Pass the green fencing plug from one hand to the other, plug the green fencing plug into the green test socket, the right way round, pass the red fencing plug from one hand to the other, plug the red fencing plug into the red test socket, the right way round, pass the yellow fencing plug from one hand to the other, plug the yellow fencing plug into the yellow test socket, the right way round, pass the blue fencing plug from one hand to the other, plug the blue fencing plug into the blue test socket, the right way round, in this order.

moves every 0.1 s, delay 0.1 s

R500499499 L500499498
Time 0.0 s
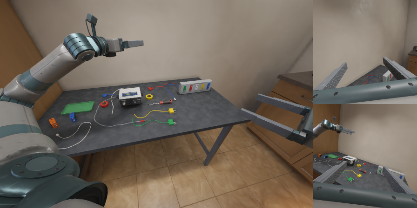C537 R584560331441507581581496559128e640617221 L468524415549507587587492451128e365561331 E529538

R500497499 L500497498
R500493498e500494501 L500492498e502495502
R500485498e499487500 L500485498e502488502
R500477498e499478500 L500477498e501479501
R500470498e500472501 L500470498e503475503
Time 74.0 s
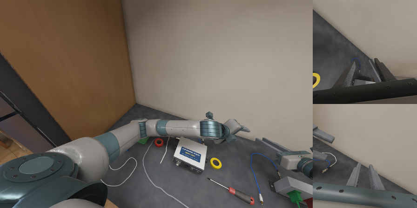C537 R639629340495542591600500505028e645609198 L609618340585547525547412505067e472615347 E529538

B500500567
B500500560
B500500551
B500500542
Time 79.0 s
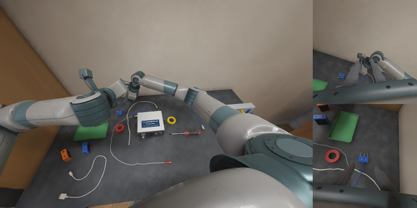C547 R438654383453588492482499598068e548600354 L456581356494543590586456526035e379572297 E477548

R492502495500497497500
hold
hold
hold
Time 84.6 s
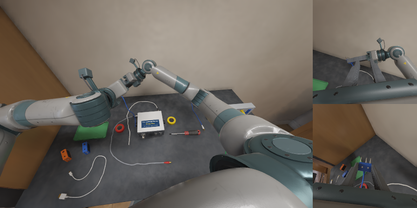C547 R437615381419557487533562571044e563604352 L456581356494543590586456526035e379572297 E477548

R507485501485516509500 L498503501501500502500
R507486501485517508500e513518487 L496507504501500503500
R507487501485517508500e512518486 L493511508501500505500
R506487501485516509500e511517486 L491514511501500505500
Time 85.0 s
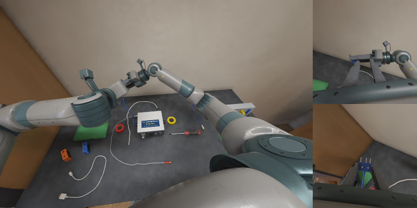C547 R439610382411546496538578550044e570611347 L456582357493542590587458526035e378573296 E477548

R507488501485516509500e511516486 L489518514501500506500
R507489501485516509500 L489520515502500507500
R508489502485517509500 L488521516502500508500
R508490502485517508500 L489520515502500508500
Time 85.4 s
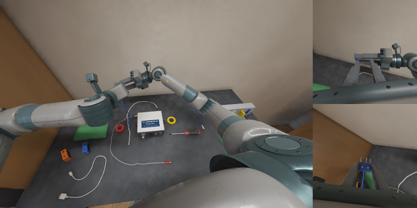C547 R442607383408538504537588530044e573615343 L453588361491541591589463526035e376575294 E477548

R508491502485516508500 L489518514502500507500
R507492501486515508500 L491516512501500506500
R506493501489513507500 L492513510501500505500
R505494501491510505500 L494510508501500504500
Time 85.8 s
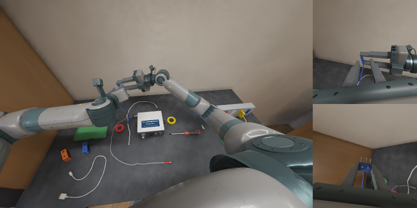C547 R444604384406531516532594508044e575620338 L449595366487538592592470525035e375577292 E477548

R503495500495506503500 L496507504
hold
hold
L500499499
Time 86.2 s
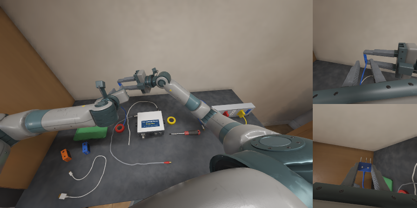C547 R446603385407528522528596498044e575624335 L448598369486537592593473525035e374578292 E477548

hold
hold
hold
hold
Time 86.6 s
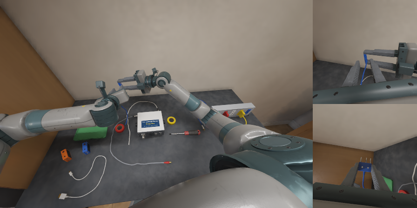C547 R446603384407528522528596498044e575624335 L448598369486537592593473525035e374578292 E477548

R499500498
hold
hold
hold
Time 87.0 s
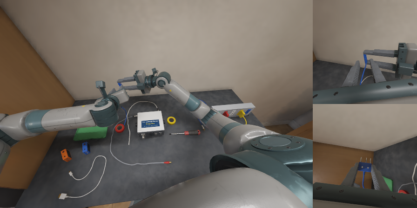C547 R445603384407528522528596498044e575624335 L448598369486537592593473525035e374578292 E477548

hold
hold
B498497499
B496493498
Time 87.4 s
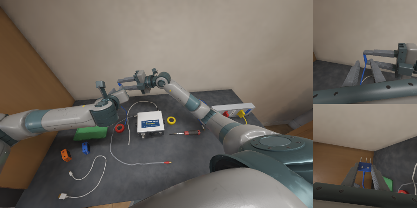C547 R445603384407528522528596498044e576624335 L448598369486537592593473525035e375578292 E477548

R501498498 B493487497
B489481495
B486476493
B483471492
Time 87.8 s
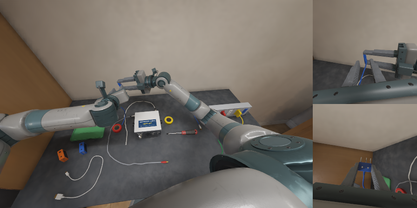C547 R446603384407528522528596498044e578624334 L448598369486537592593473525035e377578292 E477548

B480466491
B477462490
B475458488
B473454487
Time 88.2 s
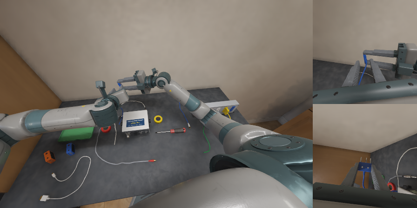C547 R445603384407528522528596498044e579624334 L448598369486537592593473525035e378578292 E477548

B470450486
B468447485
B466444484
B465441483
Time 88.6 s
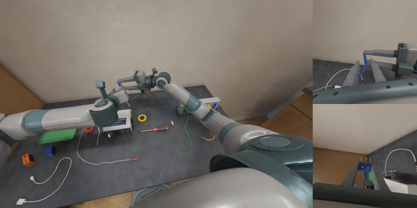C547 R445603384407528522528596498044e580624334 L448598369486537592593473525035e379578292 E477548

B464439483
B463438483
B462437482
B462436482
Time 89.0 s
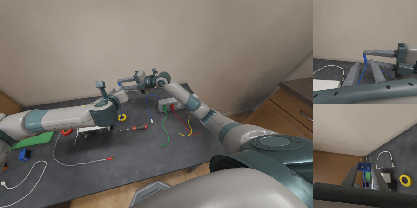C547 R445603384407528522528596498044e580624334 L448598369486537592593473525035e379578292 E477548

B462436482
B462436482
B462437482
B463438483
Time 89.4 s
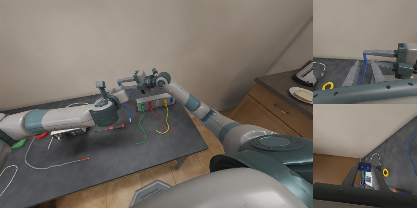C547 R445603384407528522528596498044e580624334 L448598369486537592593473525035e379578292 E477548

B464440483
B465442484
B467445485
B469448485
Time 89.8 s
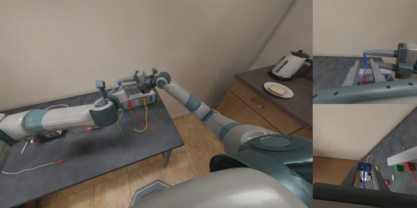C547 R445603384407528522528596498044e578624334 L448598369486537592593474525035e378578292 E477548

B471451486
B473455487
B476459489
B478463490
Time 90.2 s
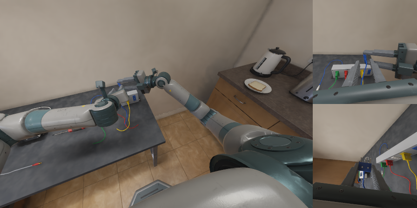C547 R445603384407528522528596498044e574624335 L447598369486537592593474525035e374578292 E477548

B481467491
B484472492
B487478494
B490483495
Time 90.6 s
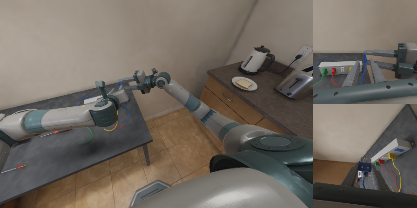C547 R445603384407528522528596498044e575624335 L447598369486537592593474525035e375578292 E477548

R498499498 B493488496
B496494498
hold
hold
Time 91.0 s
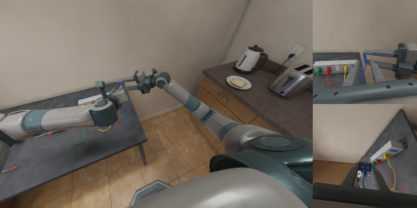C547 R445603384407528522528596498044e574624335 L447598369486537592593474525035e373578291 E477548

hold
hold
hold
hold
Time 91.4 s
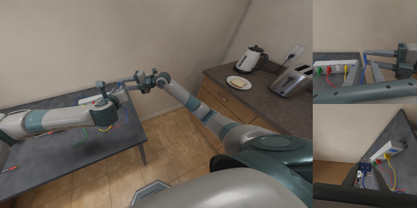C547 R445603384407528522528596498044e575624335 L448598369486537592593473525035e375578292 E477548

hold
hold
hold
hold
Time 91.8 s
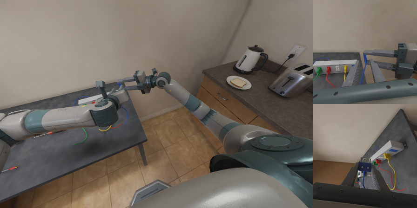C547 R445603384407528522528596498044e575624335 L448598369486537592593473525035e374578292 E477548

hold
hold
hold
hold
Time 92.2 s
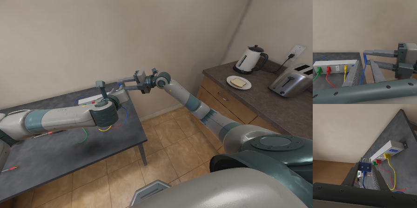C547 R445603384407528522528596498044e575624335 L448598369486537592593473525035e374578292 E477548

hold
hold
L499503509500498500500
L497508520500497500500
L496512531500497500500
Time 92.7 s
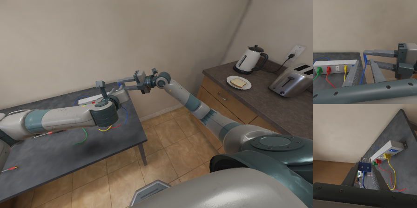C547 R445603384407528522528596498044e575624335 L447598371485537592593473526035e375578293 E477548

L494513534500497500500
L494512532
L495510526
L496506517
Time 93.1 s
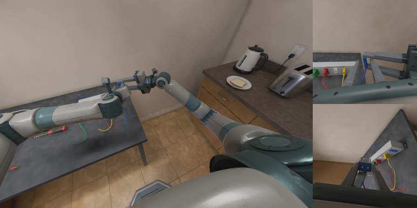C547 R445603384407528522528596498044e575624335 L446602380482537591592474529035e377580294 E477548

L498503507500500500500
L499500501
hold
L500499499500500500464
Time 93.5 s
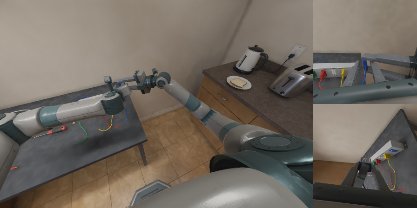C547 R445603384407528522528596498044e575624335 L445604385482537591592474529035e378580294 E477548

hold
hold
hold
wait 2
R500499499500500500524
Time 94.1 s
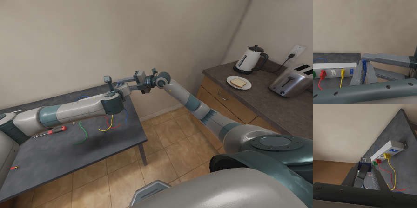C547 R445603384406528522528596498044e575624335 L445604385482537591592474529011e378580294 E477548

hold
hold
hold
R505497497
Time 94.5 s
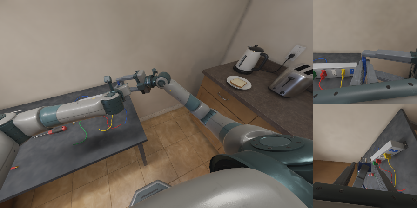C547 R445603384406528522528596497068e575624335 L445604385482538591592474529011e378580294 E477548

R514494495
R524490496500500499500 L499505498500500501500
R532484501500500497500 L498517497500499503500
R531480511499500494500 L496533498500499505500
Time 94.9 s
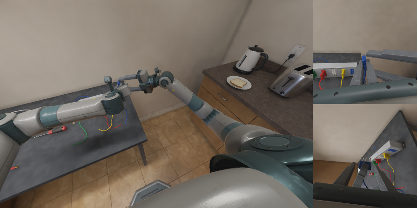C547 R452600384407529522529596497068e581622335 L445606385481537591592475529011e378581294 E477548

R522477523498500491500 L493548499500498507500
R511479529497500489500 L488558502501497509500
R504482528498500490500 L483564505501496510500
R501487520498500493500 L479565508500496510500
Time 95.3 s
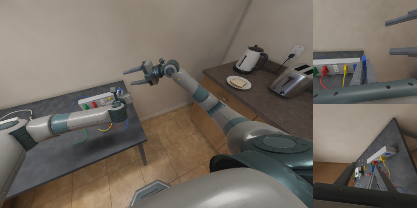C547 R457594391410538521538593495068e582614341 L442621386476535590593482532011e380588293 E477548

R500492510499501496500 L477562512500495510500e514526497
L476559515500495510500e516523499
L474556518500495509500e518521501
L475549518500495508500
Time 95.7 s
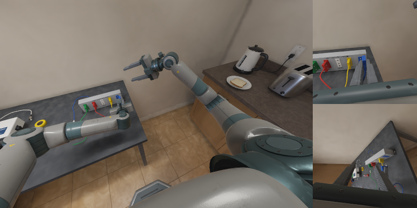C547 R458592395412542521542591494068e580608346 L434644391466531589592494538011e386599291 E477548

L477539515500496506500
L483526510500497504500
L491513505500498502500
hold
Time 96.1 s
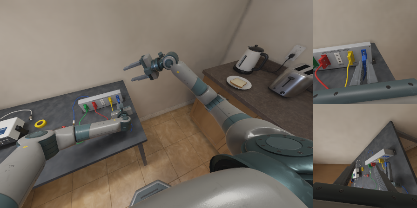C547 R458592395412542521542591494068e580608346 L428655396461529587591499541011e390603291 E477548

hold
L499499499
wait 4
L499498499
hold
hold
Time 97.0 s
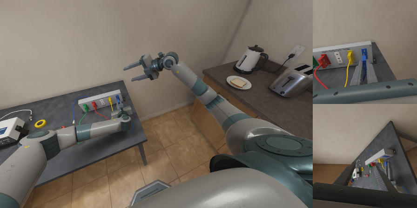C547 R458592395412542521542591494068e580608346 L427656396460529587591500542011e390604291 E477548

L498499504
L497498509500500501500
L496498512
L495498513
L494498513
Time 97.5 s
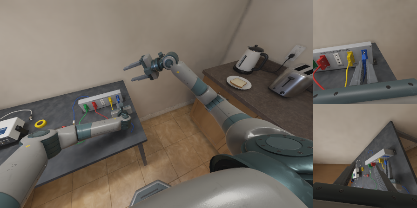C547 R458592395412542521542591494068e580608346 L427655399460529587591500542011e391603292 E477548

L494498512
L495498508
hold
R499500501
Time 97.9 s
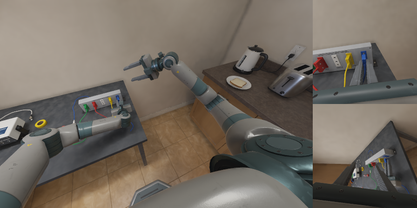C547 R457592395412542522542591494068e580608347 L426656402460529587591500542011e392603294 E477548

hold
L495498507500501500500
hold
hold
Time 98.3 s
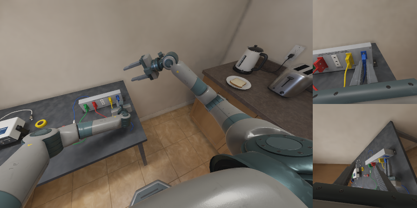C547 R457592396412542521542591494068e580608347 L426656402460529587591500542011e392603294 E477548

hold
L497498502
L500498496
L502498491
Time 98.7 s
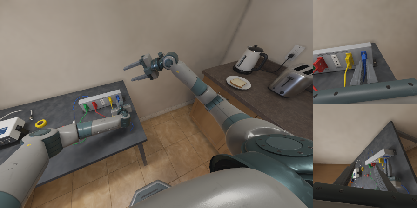C547 R457592396412542521542591494068e580608347 L426656402460529587591500541011e392603294 E477548

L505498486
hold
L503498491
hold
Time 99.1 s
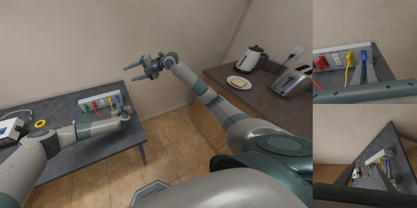C547 R458592395412542521542591494068e580608346 L427655398461529587591500541011e391603292 E477548

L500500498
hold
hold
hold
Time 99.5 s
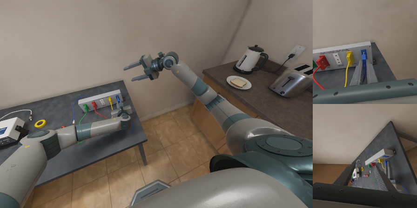C547 R458592395412542521542591494068e580608346 L427655398461529587591500541011e391603291 E477548

hold
L500499498
L500499498
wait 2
L498500504
L495502509501499500500
L493502513
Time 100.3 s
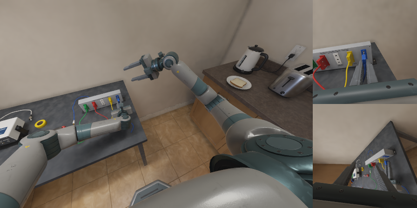C547 R458592395412542521542591494068e580608346 L427656398461529587591500541011e391603292 E477548

L493501514
L495499510
hold
hold
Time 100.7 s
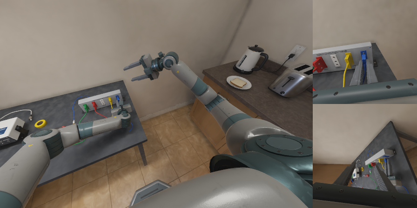C547 R458592395412542521542591494068e580608346 L425656402460529587591500542011e393604293 E477548

hold
hold
L497498504
L495498508
L493499512e505495506
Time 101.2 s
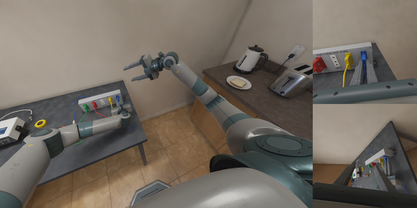C547 R458592395412542521542591494068e580608346 L425656403460529587591500542011e393603293 E477548

L492499514
L492500515
L491500516
L491500516
